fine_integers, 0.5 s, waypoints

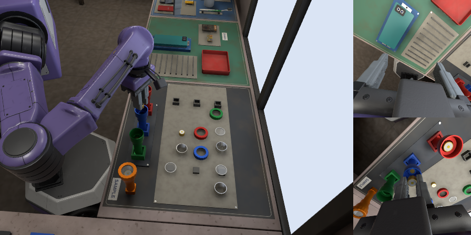R 337 -322 148, 0 0 -100, 80 60 0, 19. L 581 82 230, 0 0 -100, 0 -100 0, 94. Base. Camera 223 -873 722, 26 60 -75, 94 -35 4
33672,-32160,14808,13988,28124,33,1870,58092,8183,22997,-31410,1,6,9400,0,0,0

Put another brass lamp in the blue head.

33713,-32209,13008,13996,28122,33,1481,58112,8217,23010,-31413,0,0,9400,2,0,1
